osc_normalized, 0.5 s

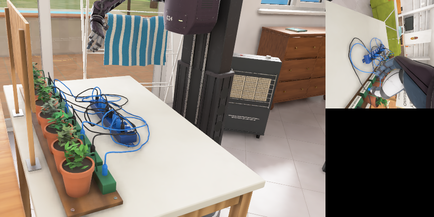R 295 -334 192, 57 -3 -82, 7 100 0, 27, tips 13 20 105, 20 59 105, 5 59 105, -8 34 55, -18 33 50. Base. Camera 1027 878 536, -65 -65 -40, -73 68 9

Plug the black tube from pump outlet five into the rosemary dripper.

done
